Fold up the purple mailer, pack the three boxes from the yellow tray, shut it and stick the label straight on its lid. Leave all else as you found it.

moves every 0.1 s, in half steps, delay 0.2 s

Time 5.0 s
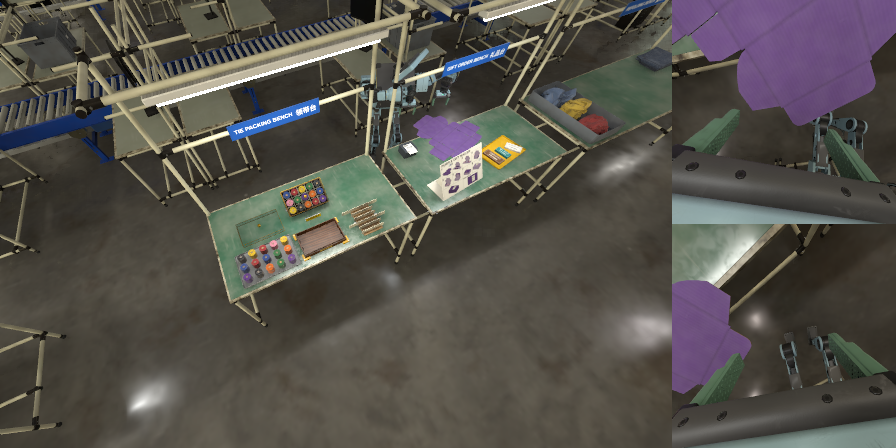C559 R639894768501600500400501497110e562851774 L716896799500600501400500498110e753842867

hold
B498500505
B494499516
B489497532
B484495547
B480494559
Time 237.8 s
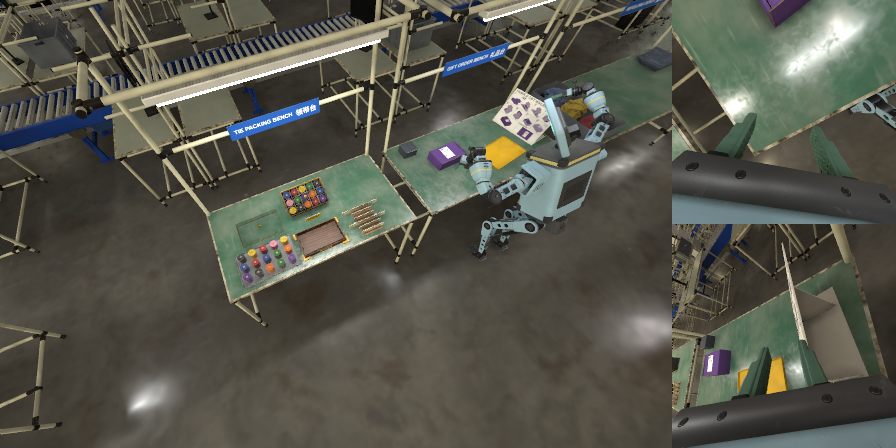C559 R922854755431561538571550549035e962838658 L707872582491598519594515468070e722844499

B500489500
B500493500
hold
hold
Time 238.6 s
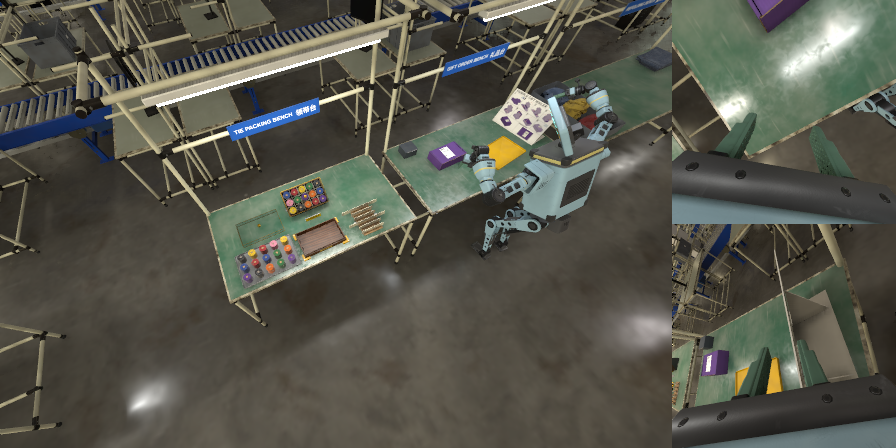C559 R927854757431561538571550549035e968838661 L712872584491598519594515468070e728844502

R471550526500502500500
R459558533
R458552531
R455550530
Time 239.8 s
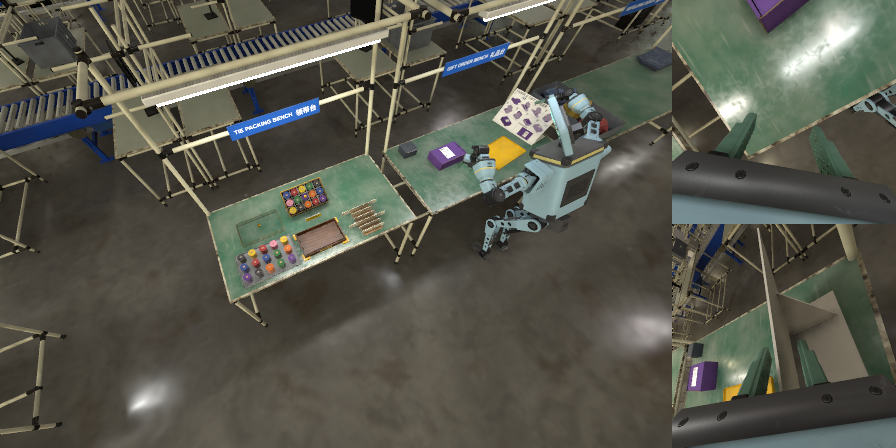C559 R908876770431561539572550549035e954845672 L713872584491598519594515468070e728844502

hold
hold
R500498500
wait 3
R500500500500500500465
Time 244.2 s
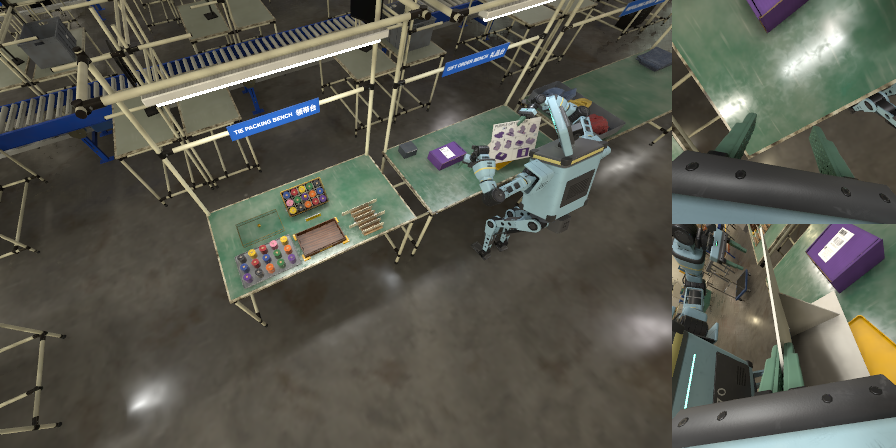C559 R823853675439555443472552581003e931838680 L713872584491598519594515468070e728845502

R415510436502486499500
R413510439502486499500
R412510442502488499500e403494491
R411512445501488497500e401492483
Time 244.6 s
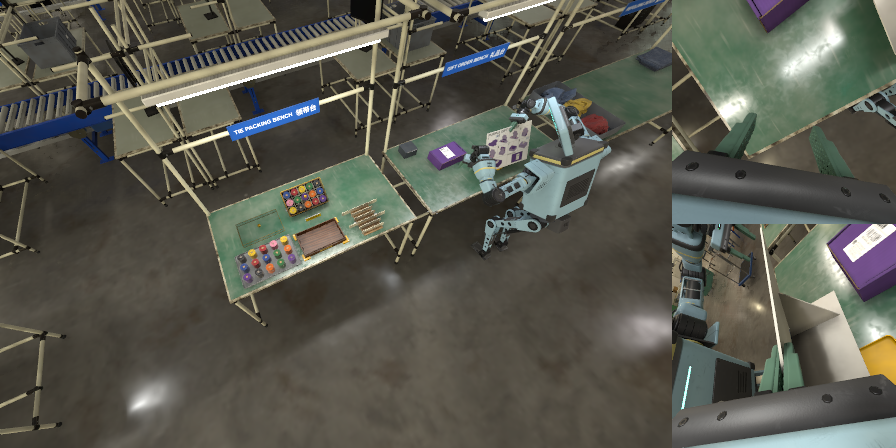C559 R807855662446557438465552578003e912839682 L713872584491598519594515468070e728844502

R410514447501490497500e399496477
R409516448501490497500e397500469
R406516452503490498500e394502459
R405516455503490498500e390502448
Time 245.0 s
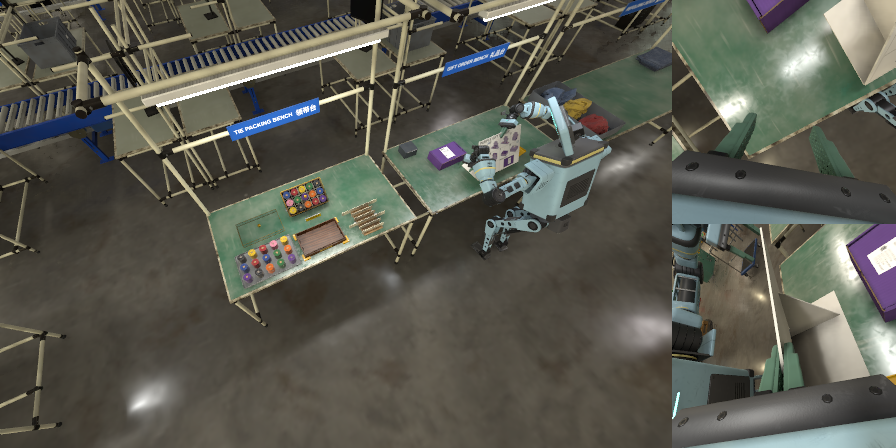C559 R788858650453559434459551575003e890838679 L713872584491598519594515468070e728844502

R427514465e418506457
R465506483e460502479
R493500499500500500500
hold
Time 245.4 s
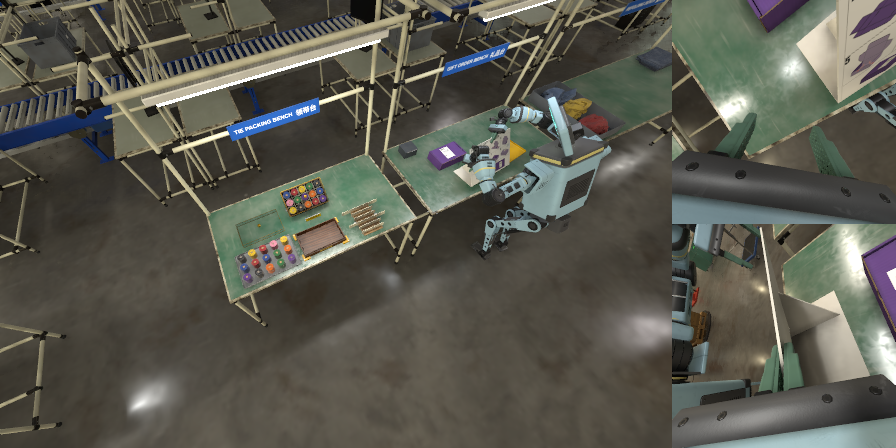C559 R768862639458561433454550574003e869838669 L712873584491598519594515468070e728844502

R503500501
hold
R501498502497500499500
R501498502 B500503500
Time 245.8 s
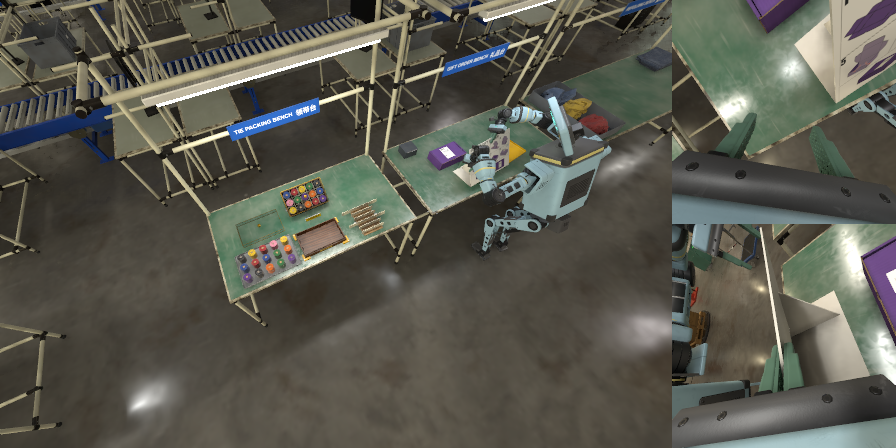C559 R769862640458561433454549574003e868838668 L713872584491598519594515468070e728844502

B500508500
B500513500
B500518500
B501523501
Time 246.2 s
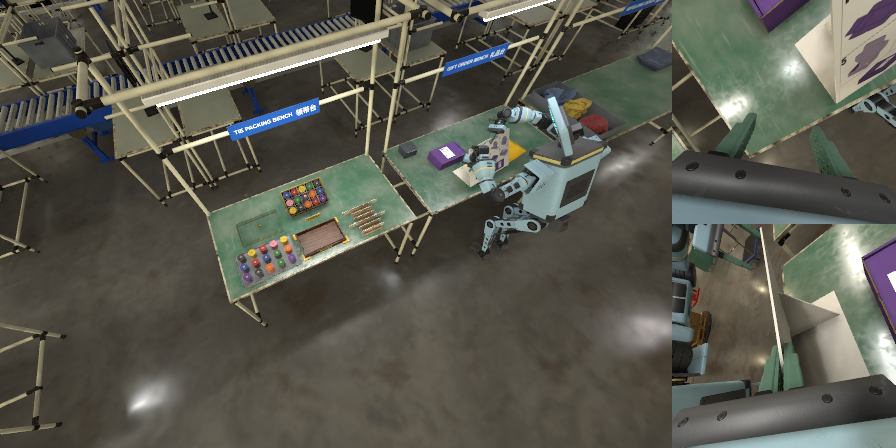C559 R768862640458561433454550573003e866838667 L712872584491598519594515468070e727844501

B501527501
B501531501
B501533500
B501535500
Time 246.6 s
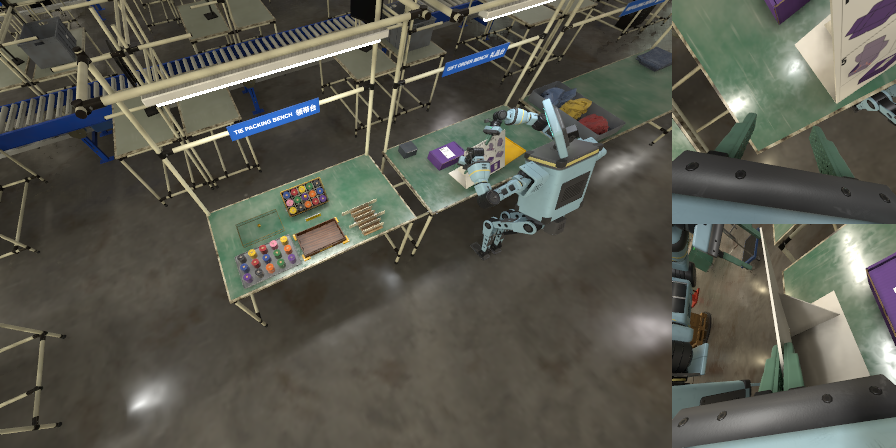C559 R757862635459561432454550573003e858838664 L701872579491598519594515468070e719844497

B500537501
B500537501
B501537501
B501536501
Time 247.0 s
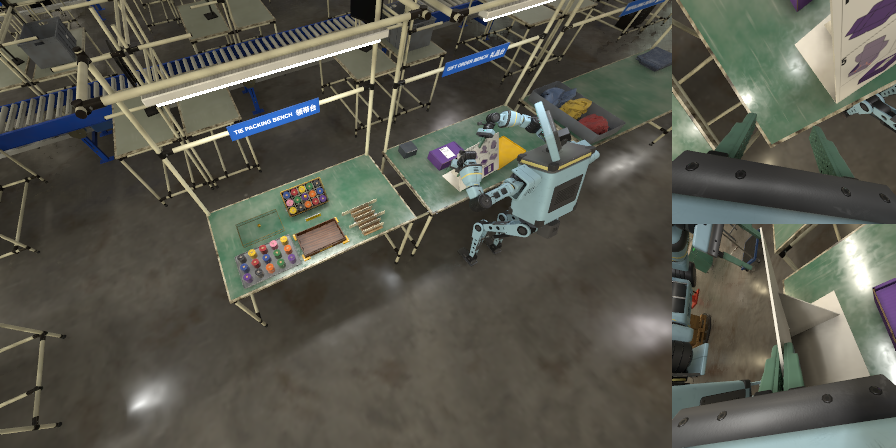C559 R743862628459561432454550573003e844838658 L687872572491598519594515468070e705844491

B501534501
B501531500
B500528500
B500524500
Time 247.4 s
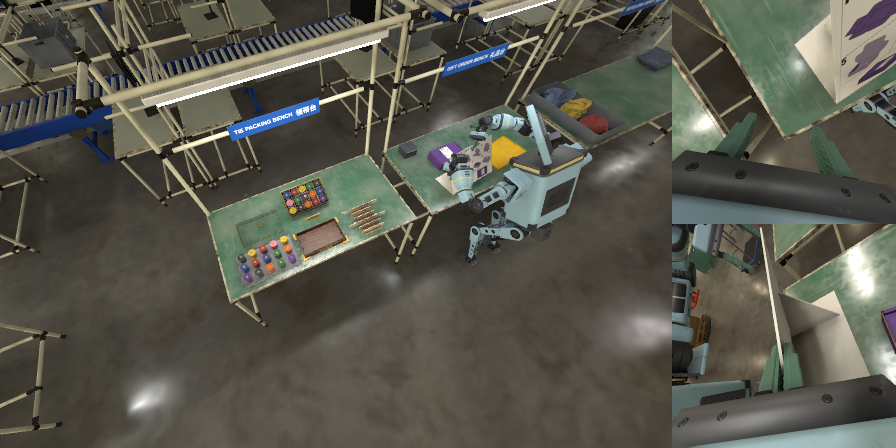C559 R729862622459561432454550573003e829838651 L673873566491598519594515469070e691844484

B500519501
B501514501
B501509500
B500504500
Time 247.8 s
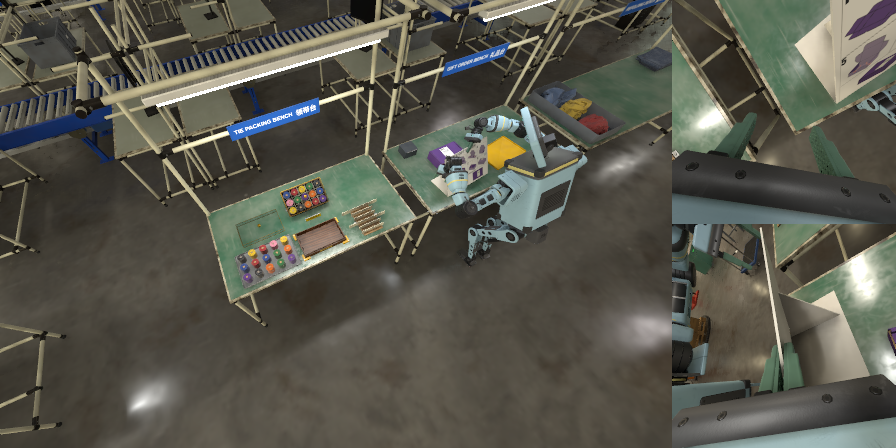C559 R721862618459561432454550573003e820838647 L665873562491598519594515469070e682844480

hold
hold
hold
hold
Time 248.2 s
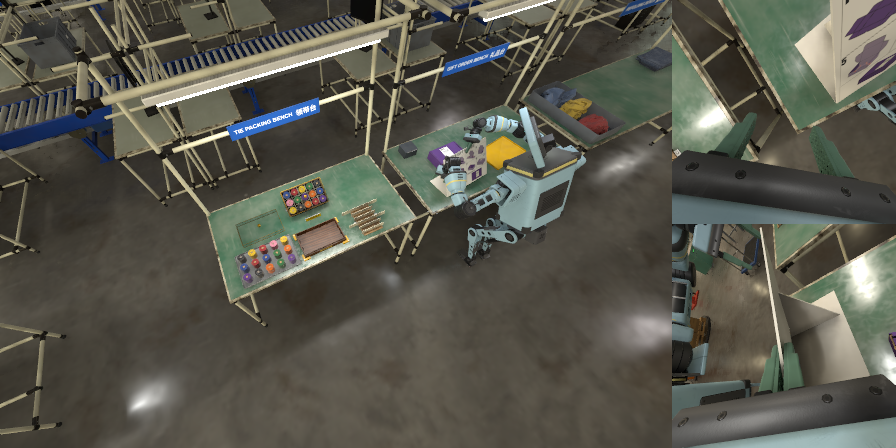C559 R719862617459561432454550573003e817838646 L663872561491598519594515469070e679844478

hold
hold
hold
R497516502
R492532502
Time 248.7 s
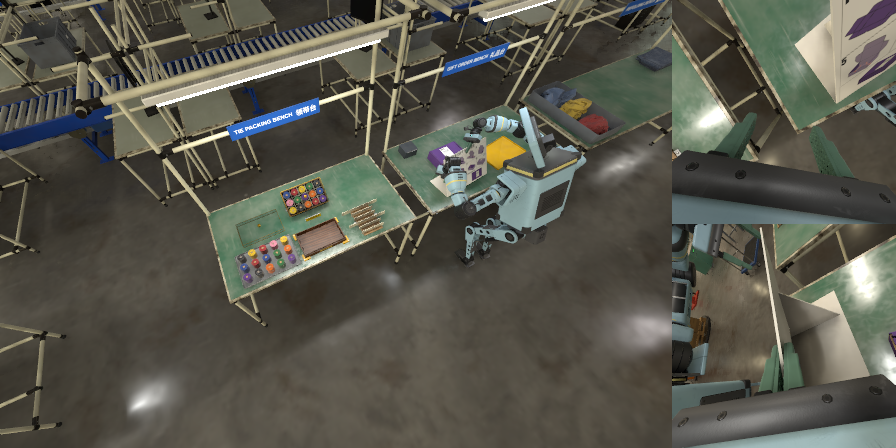C559 R719862617459561432454550573003e817838646 L663872561491598519594515469070e680844478

R490542503
R492538502
R496532500
R498524501
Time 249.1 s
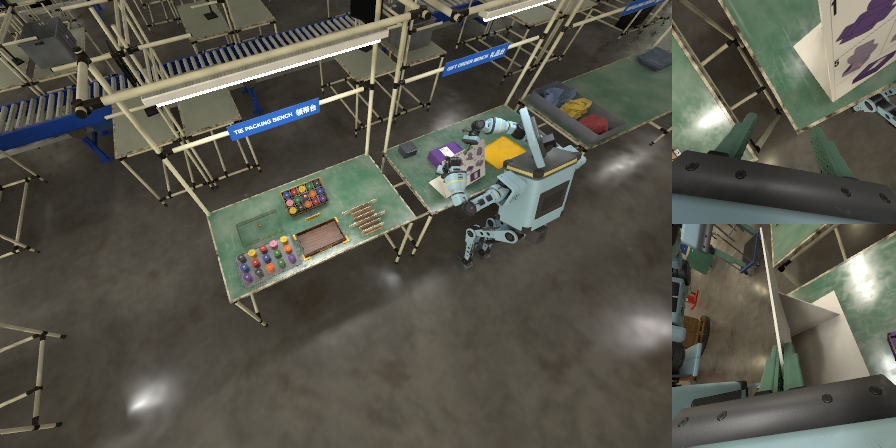C559 R717868617459561432454550573003e816842645 L663872561491598519594515469070e680844478

R500522500
R500520500
R502512499
hold
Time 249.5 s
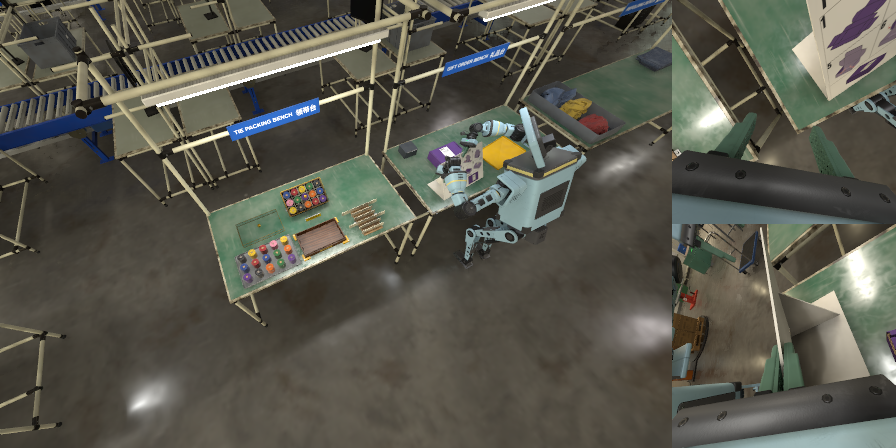C559 R716873618459561432454550573003e816846645 L663872561491598519594515469070e680844478

hold
R500500500
R500500500500500500540
R500500500500500500540
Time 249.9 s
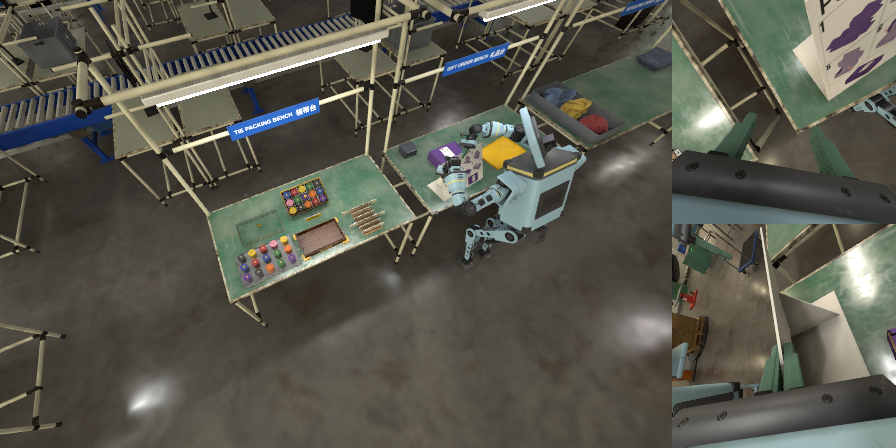C559 R717876617459561432454550573003e816847645 L663872561491598519594515469070e680844478

R500500500500500500540
R500502500500500500527
hold
hold
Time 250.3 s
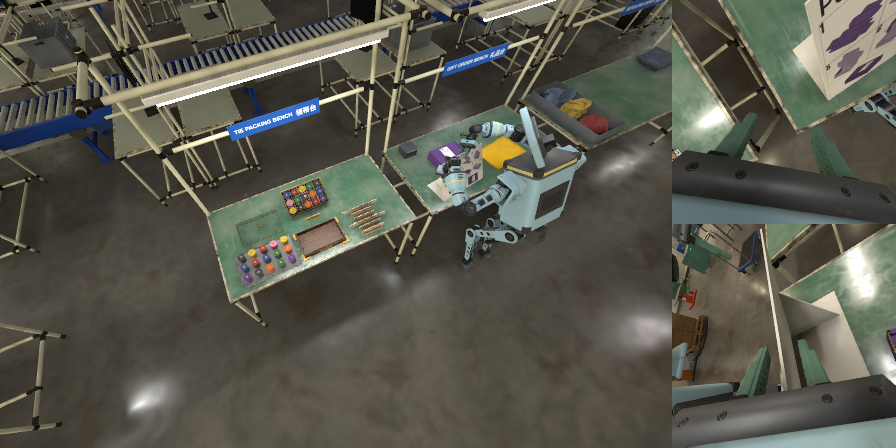C559 R717876617459561433454550573044e816847645 L663872561491598519594515469070e680844478

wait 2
R503496505e501492502
R516476528e514482508
R531454551e525474516
R538442563e527472515
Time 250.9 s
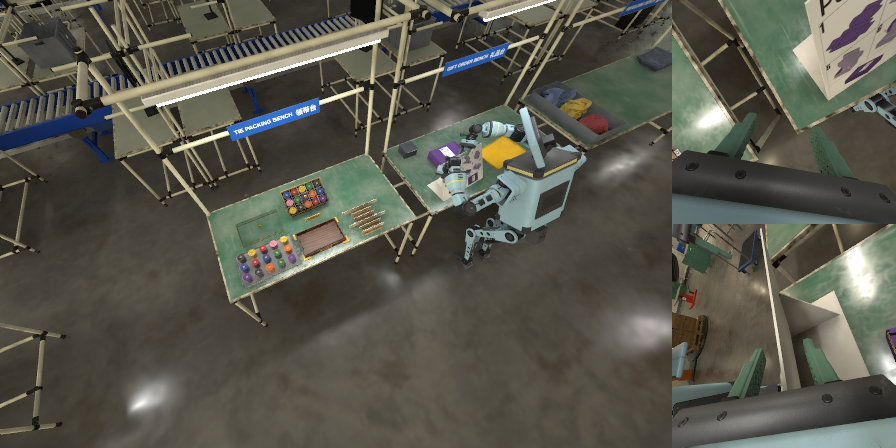C559 R717875618459561433454550573049e816846645 L663872561491598519594515469070e680844478

R542442561e529472514
R550444543e541474520
R562448524e561472527
R573448507
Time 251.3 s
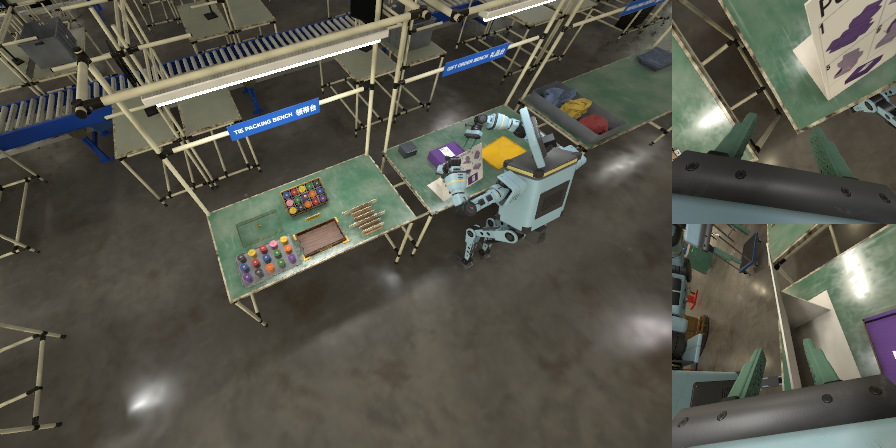C559 R726863631459561433454550574049e821840649 L663872561491598519594515469070e680844478

R574452497
R548474496
R517490497
hold
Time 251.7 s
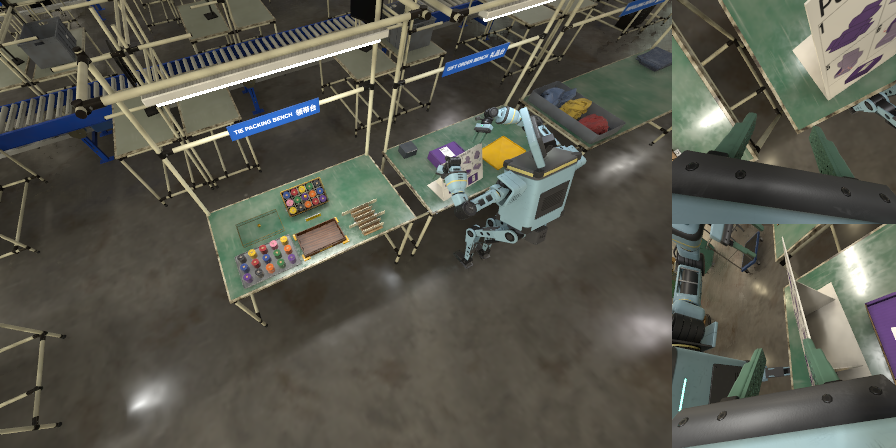C559 R740853632458561433454549574049e836835655 L663872561491598519594515469070e680844478

hold
hold
hold
hold
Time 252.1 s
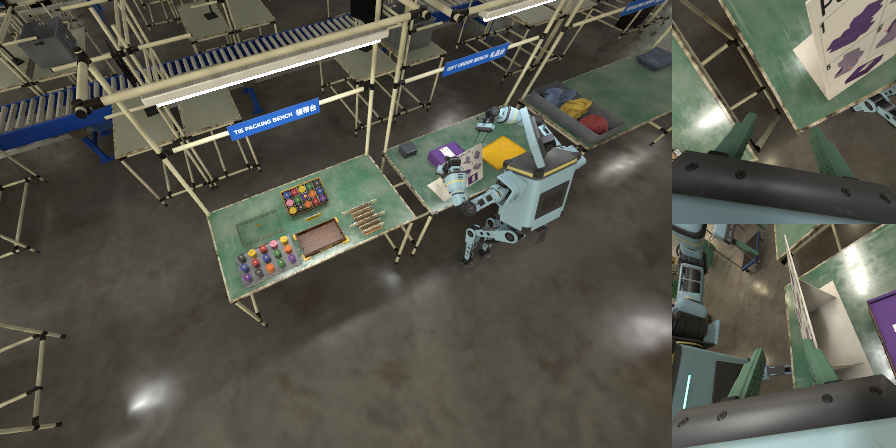C559 R741852632459561433454550573049e838835655 L663872561491598519594515469070e680844478

hold
hold
hold
hold
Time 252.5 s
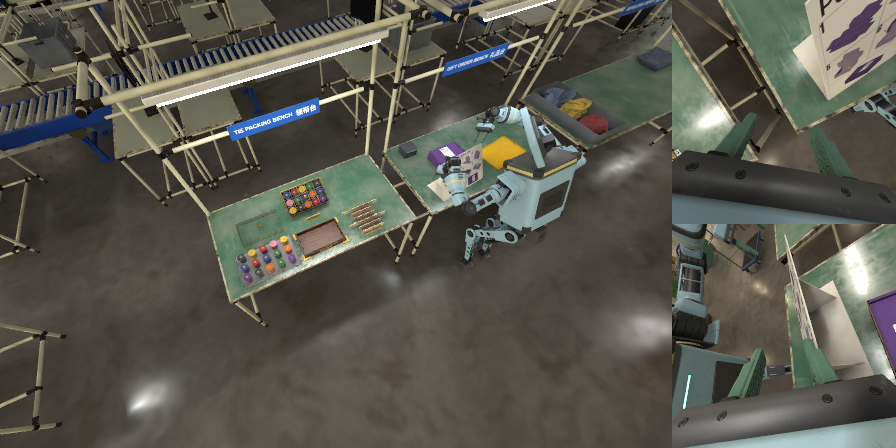C559 R741852632459561432454550573049e838835655 L663872561491598519594515469070e680844478

hold
hold
hold
hold
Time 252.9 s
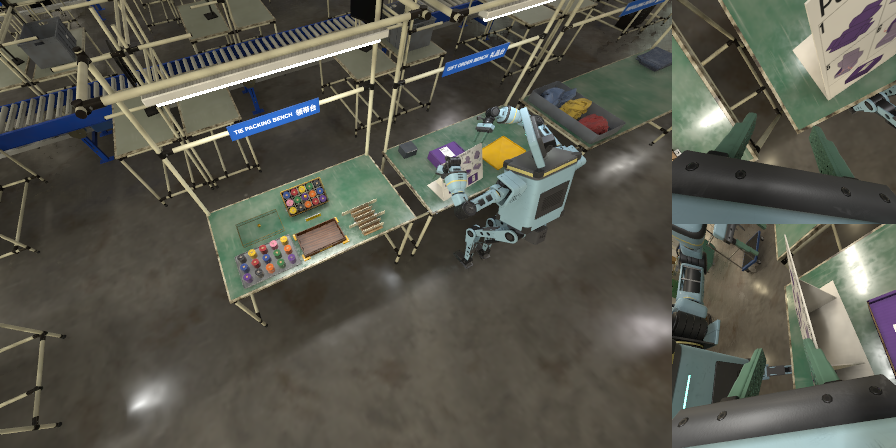C559 R741852632459561432454550573049e838835655 L663872561491598519594515469070e680844478

done
